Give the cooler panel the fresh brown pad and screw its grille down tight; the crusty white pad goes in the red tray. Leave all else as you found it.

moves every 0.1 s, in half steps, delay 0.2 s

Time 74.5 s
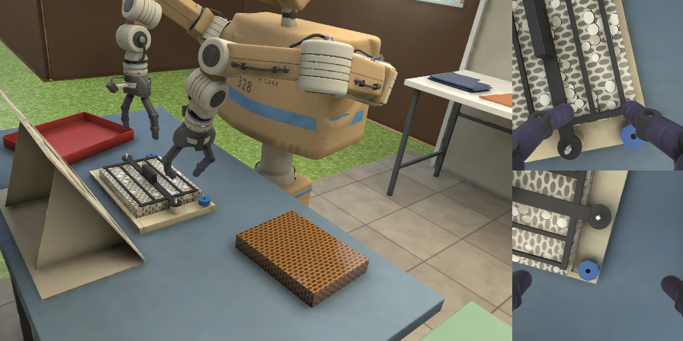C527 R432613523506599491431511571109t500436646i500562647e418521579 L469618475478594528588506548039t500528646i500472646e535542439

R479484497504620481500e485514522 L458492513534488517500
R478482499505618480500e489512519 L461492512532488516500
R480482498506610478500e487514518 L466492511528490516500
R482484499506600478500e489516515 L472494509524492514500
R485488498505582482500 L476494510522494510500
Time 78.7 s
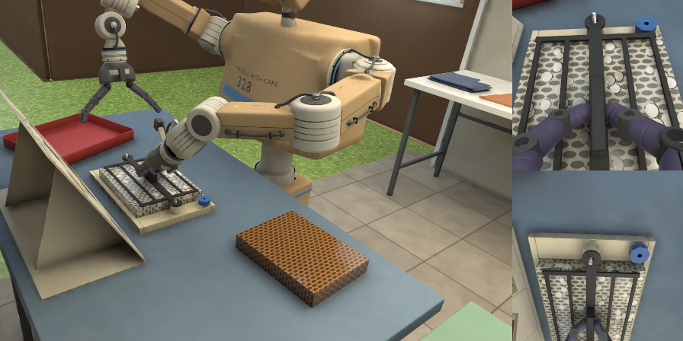C527 R422607521515597481579500561126t500399626i500603628e411528589 L447625486454567559579500562006t500512645i500489646e535566437

hold
hold
L504494500
L504486500
L504474500
L504458500
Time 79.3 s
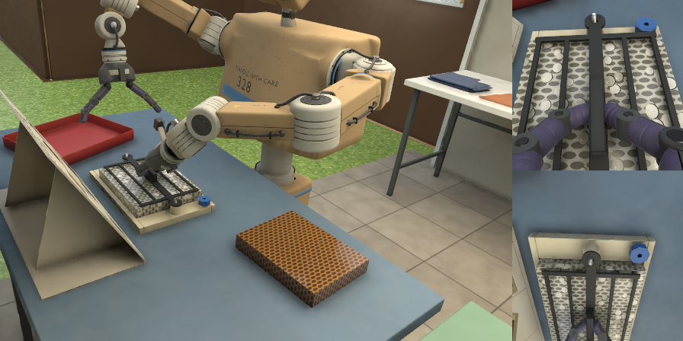C527 R422607521515597481579500561126t500399626i500603628e411528589 L447625486454567559579500562005t500511645i500489646e535566437

L509444496
L521434484502500504500
L537434471505498507500
L563448450507498511500e580492460
L582464432510496515500e608506455
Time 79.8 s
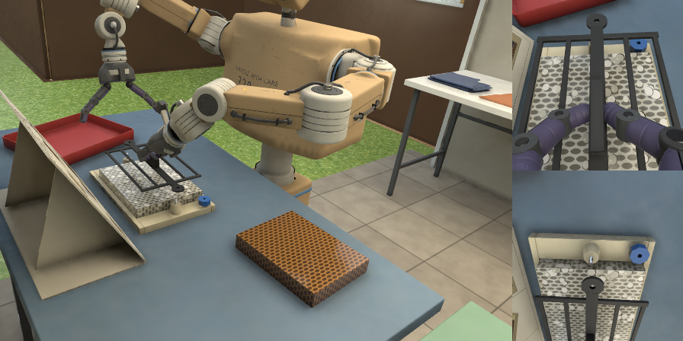C527 R422607521515597481579500561126t500399626i500603628e411528589 L450613484453566559578501562005t500511645i500489646e538561435

L595476421513496517500e627514462
R505498498 L599480418513496517500
R510498490 L601480415513496517500
R520500477 L601478415513498517500
R529502461 L600480416513498517500
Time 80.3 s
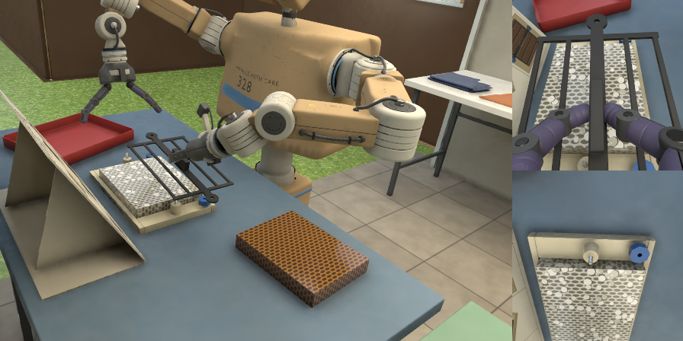C527 R423607520515597481579500561126t500399626i500603628e411528588 L474604463441551562575506566005t500511644i500489646e574563425

R536504449 L601480415515498518500
R545504436 L600480416515496518500
R553506427 L597480417513496517500
R558508418 L594480420513498517500
R561512413e547506405 L593480421513498517500
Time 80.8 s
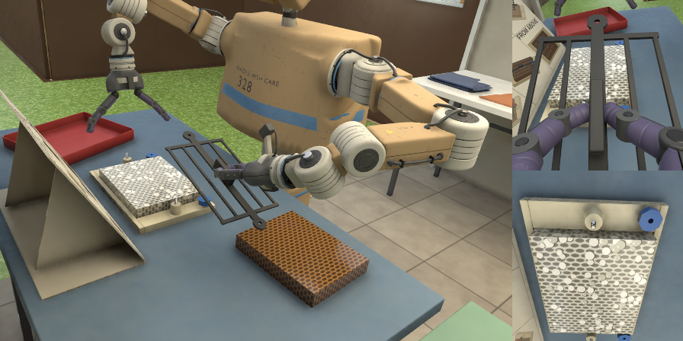C527 R432608508514597482579500561126t500399626i500603628e414528577 L497599444433536565571509570005t500510644i500489646e595564428

R553524422 L581482431512498516500
R545536436 L573484440511498513500
R529546461 L556486454508498509500
R517548478 L547486462507498508500e489484496
R507540492 L534490473505500507500e489488496
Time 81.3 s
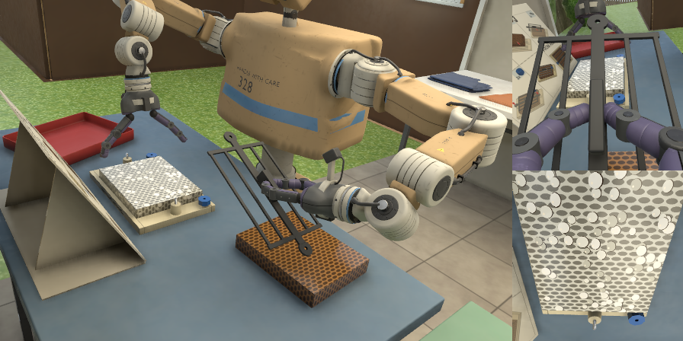C527 R446615488515597482579500561126t500399626i500602628e424531555 L519595425427520566568511573005t500510644i500489646e604563431

R503528499 L524492482
R501514503 L513496493
L504496500
hold
hold
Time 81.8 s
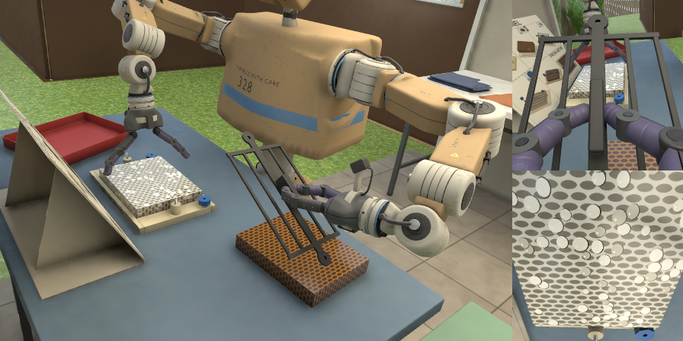C527 R447623485514597481579500561126t500399626i500602628e425538551 L525593419426515566567511573005t500510644i500489646e603560431

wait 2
L497496505
R497496505 L496496507
hold
R500498504
hold
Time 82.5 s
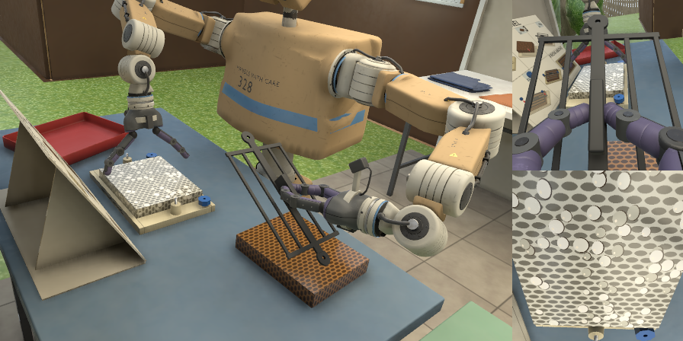C527 R447623486514597481579500561126t500399626i500602628e425537551 L525593419426515566567511573005t500510644i500489646e603560431

hold
R500512504
R500528504
R500542504
R501544503
R502540504
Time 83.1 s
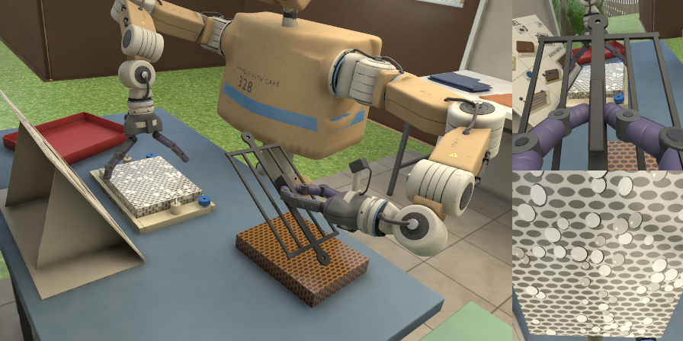C527 R447627486514597481579500561126t500399626i500602628e424539551 L525593419426515566567511573005t500510644i500489646e603560431

R501530503
R501516503
hold
hold
hold
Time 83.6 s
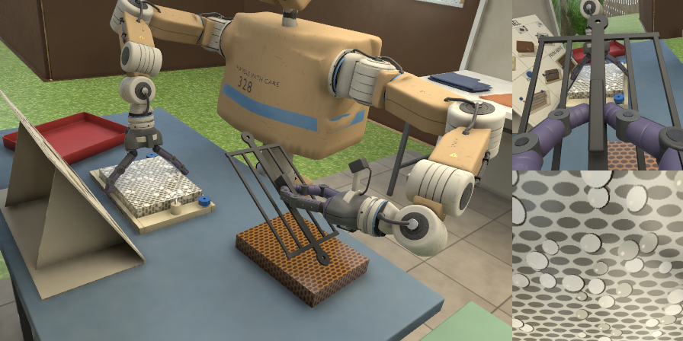C527 R447635486514597481579500561126t500399626i500602628e424545549 L525593419426515566567511573005t500510644i500489646e603560431

Rt500512510i500487509
hold
Rt500512509i500488507
Rt500505503i500495503 Lt500473485i500541471
Rt500519509i500473513
Rt500534513i500449517
R500498504t500539514i500439517
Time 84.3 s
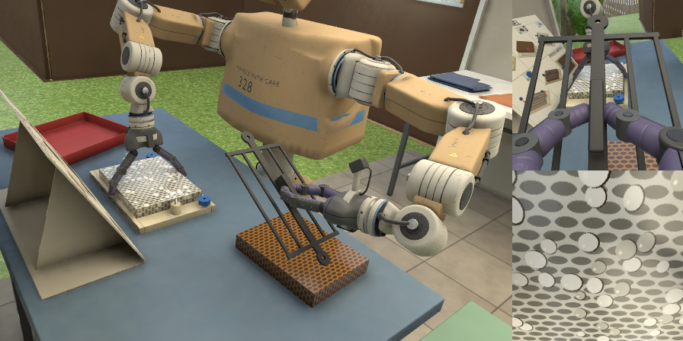C527 R447635486514597481579500561126t500407633i500595633e424545549 L525593419426515566567511573005t500510644i500489646e603560431

R502498505t500540513i500438515
Ri500439514
Ri500439514
R502494505
R502484505
R500468504
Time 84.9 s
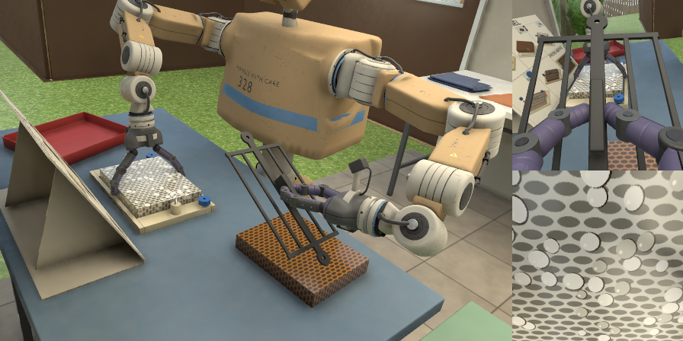C527 R447635486514597481579501561126t500411636i500591635e424545549 L525593419426515566567511573005t500511645i500489646e603560431

R501450503
R495436509
R489428519
R473434544e484454544
R453450575
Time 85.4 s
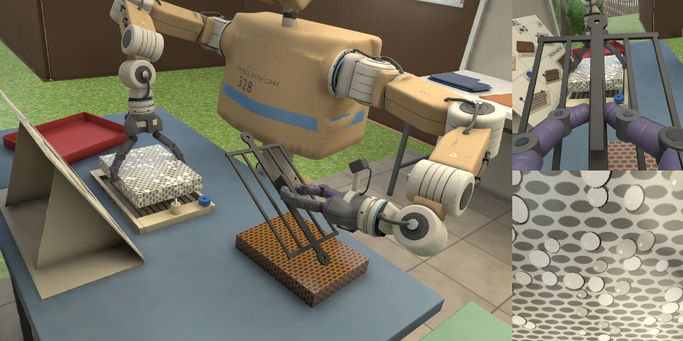C527 R446624487514597481579501561126t500412636i500591635e424540551 L525593419426515566567511573005t500511645i500489646e603560431

R436468597502508501500
R428478606503520499500
R426484607504534500500
R422488605506546501500t500537512i500438514e470500598
R420494602506556501500e480500592
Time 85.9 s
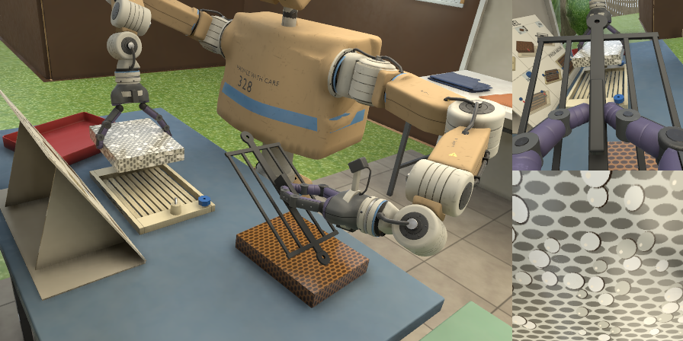C527 R432614507512597480584500554126t500412636i500591635e414532571 L525593419426515566567511573005t500511645i500489646e603560431

R417500593504562500500e486506586
R412504586503564502500
R408508581502566501500
R402510576499566502500
R400514567499562502500
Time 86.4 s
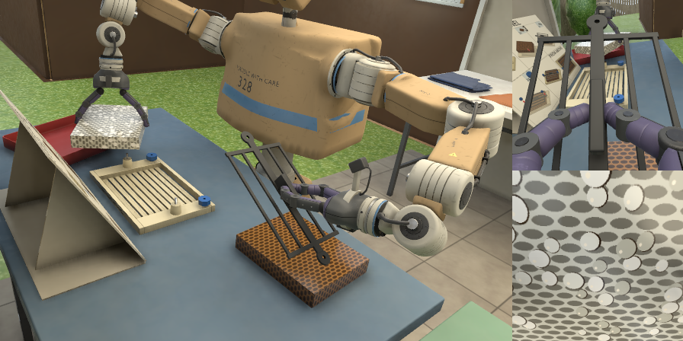C527 R410614531501598479600500504126t500411636i500591635e408533596 L525593419426515566567511573005t500511645i500489646e603560431

R401518561499556502500i500437514
R406520552496548502500e498522529
R417518545496538502500e499514518
R433518538498526503500
R450518527498514503500
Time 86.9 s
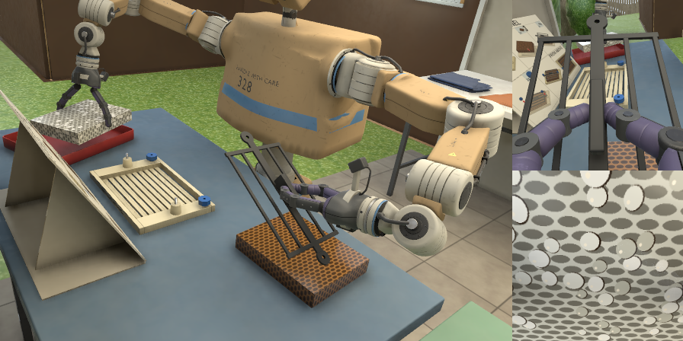C527 R383620547490597479589499453126t500411636i500591635e407541611 L525593419426515566567511573005t500511645i500489646e603560431

R465520517
R481514510
R493506505t500536511i500436513
hold
hold
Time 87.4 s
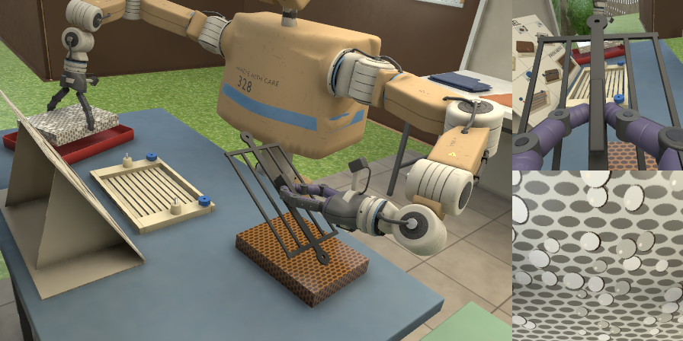C527 R374624551488597479585500448126t500411636i500591635e407544612 L525593419426515566567511573005t500511645i500489646e603560431

hold
hold
hold
R503496499
hold
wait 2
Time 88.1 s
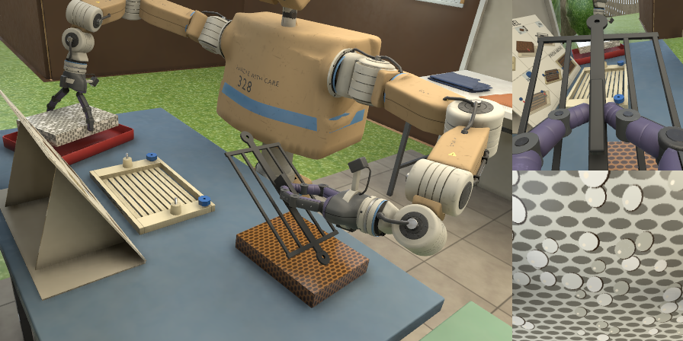C527 R374624550487597479586500448126t500410635i500590636e407544612 L525593419426515566567511573005t500511645i500489646e603560431

R502506504
R502518504
R501528503
R501532503
R501530503500500500500
R501530503
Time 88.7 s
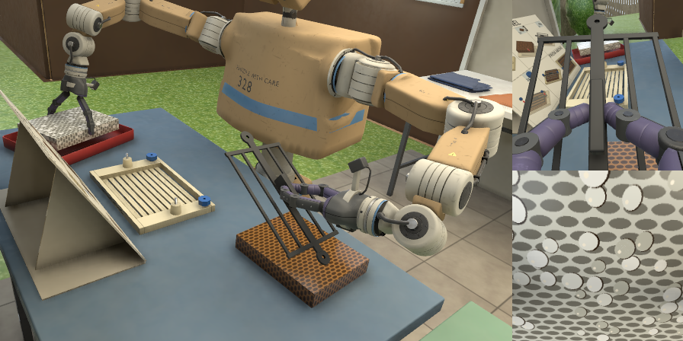C527 R374629551487597479585500448126t500410635i500590636e406546612 L525593419426515566567511573005t500511645i500489646e603560431

R502520501
R502514501
hold
hold
hold
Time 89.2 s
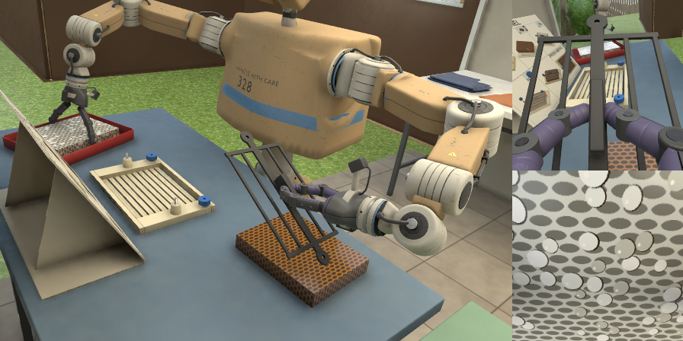C527 R374635550487597480585500448126t500410635i500590636e405549611 L525593420426515566567511573005t500511645i500489646e603560431

R501500503t500527511i500453514
Rt500509505i500485508
Rt500499499i500501499
Rt500497497i500503498
Rt500496496i500504498
R501496503t500495496i500506497
R502482504t500495497i500506497
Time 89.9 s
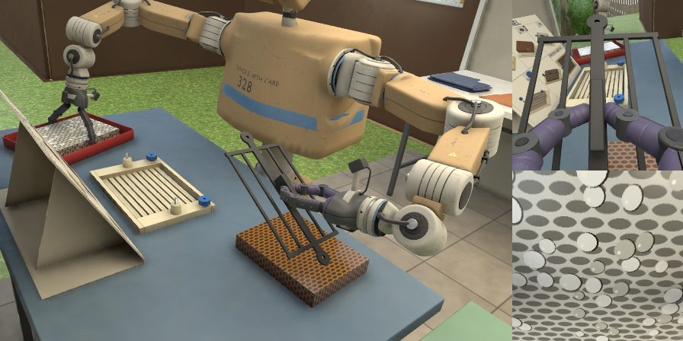C527 R374636550488597479585500448126t500406632i500593634e405549611 L525593419426515566567511573005t500511645i500489646e603560431

R501466503t500497499
R502446501t500499500i500500499
R504430500t500501501i500499501
R514412492e509454492
R531406478501494498500
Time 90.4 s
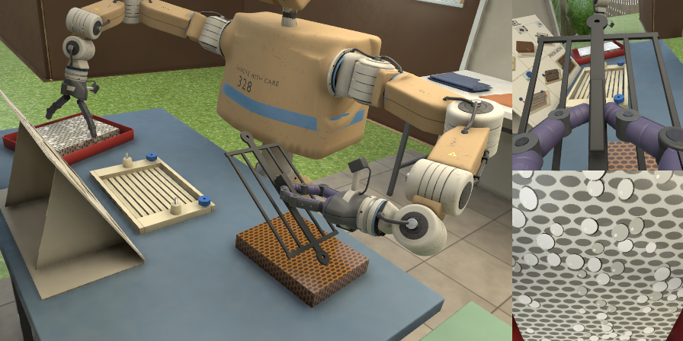C527 R374628551487597479586500448126t500401629i500599631e406547612 L525593419426515566567511573005t500511645i500489646e603560431

R559428457503480499500i500499500
R585460440505468498500
R599484427505462498500
R601496426504462498500
R605500424502462497500e505480427
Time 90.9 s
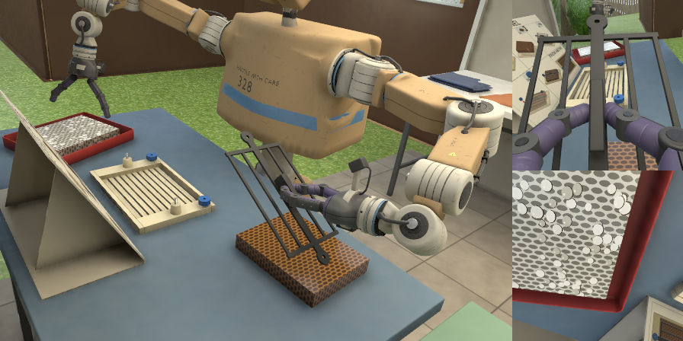C527 R388611541490597480592501462126t500402629i500597632e408536608 L525593419426515566567511573005t500511645i500489646e603560431

R605500424501464498500e510480418
R601502426501464498500e512484417
R605502424499462497500e517490413
R601502426499464497500e521492413
R604502426499464497500e529494408
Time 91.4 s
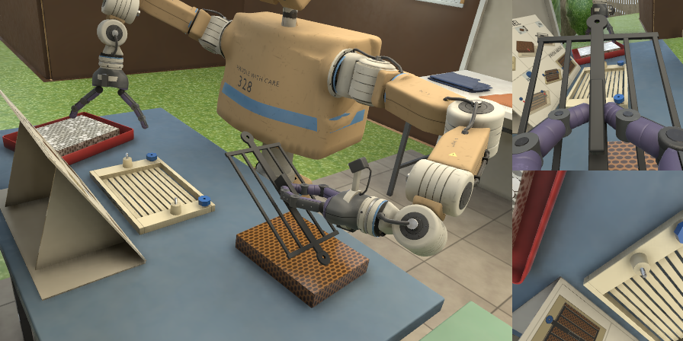C527 R415612521498598481600501494126t500402629i500597632e410531589 L525593419426515566567511573005t500511645i500489646e603560431

R601500426498464496500
R601500426497464498500
R602500425497464498500
R601502426497464498500
R596502432497466498500
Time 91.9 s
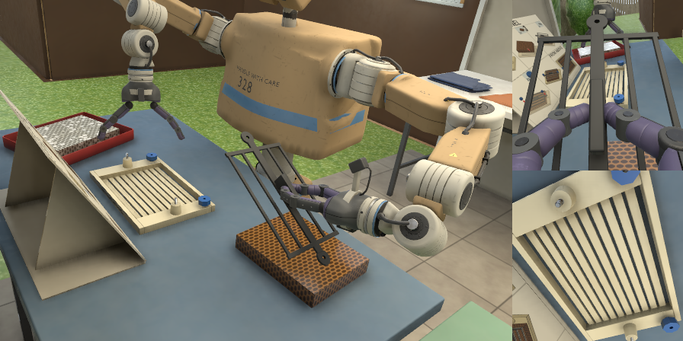C527 R444613499506598481596500529126t500402629i500597632e421530562 L525593419426515566567511573005t500511645i500489646e603560431

R586500438496470500500e559502432
R572498449496474500500e554500445
R559498457496478500500e547502458
R545500470497484498500
R530498480497490498500
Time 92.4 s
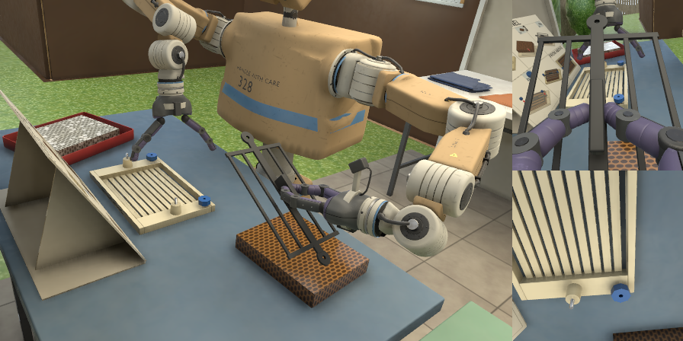C527 R466613483512597481585500553126t500402629i500597632e435530545 L525593419426515566567511573005t500511645i500489646e603560431

R517498491
hold
hold
hold
hold
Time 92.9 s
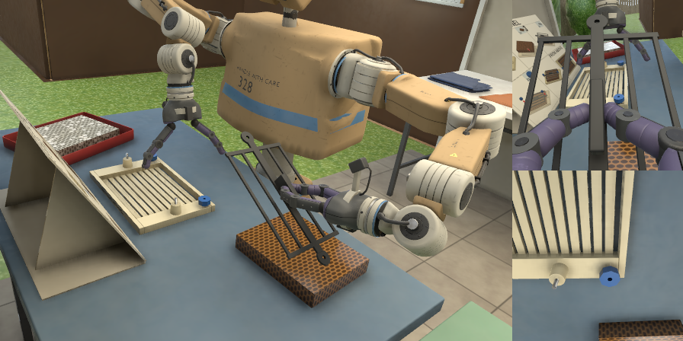C527 R470614480513597480582500557126t500402629i500597632e438531543 L525593419426515566567511573005t500511645i500489646e603560431

hold
hold
R497496505
hold
R500498504
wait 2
B500505501
B499515503
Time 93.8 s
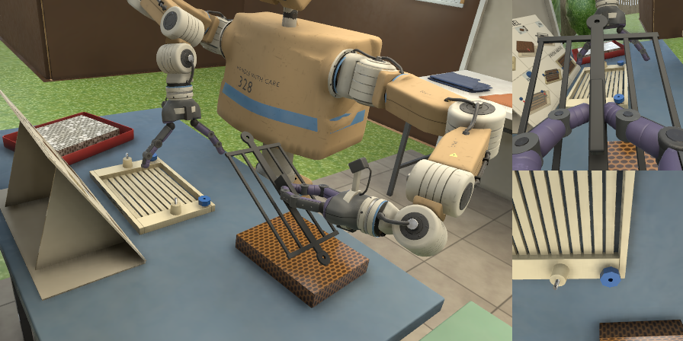C527 R470614480513597480582500557126t500402629i500597632e438531543 L525593419426515566567511573005t500511645i500489646e603560431

B497525506
B496535508
B496544510
B495552511
B494556512
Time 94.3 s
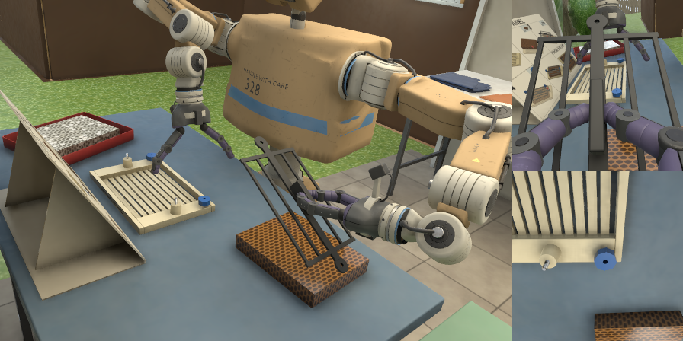C527 R478614474514597480581500558126t500402629i500597632e445531536 L534593413425515565566511574005t500511645i500489646e612560426

B494559513
B494562514
B494561514
B494561514
B494555513
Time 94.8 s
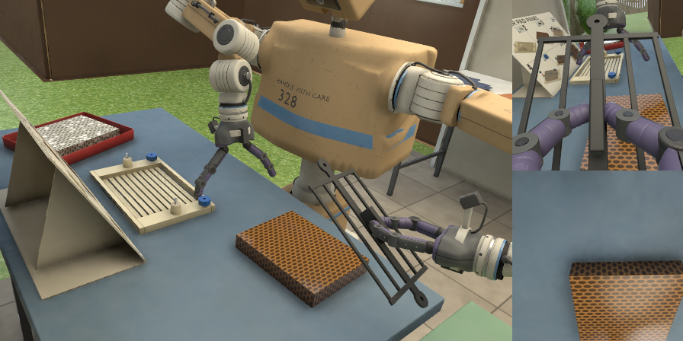C527 R504614453514597481579500562126t500402629i500597632e469531514 L563593395422515561563511577005t500511645i500489646e640560411

B495549511
L496494507500500500500 B496540509
B497531507
B498521505
B499511502
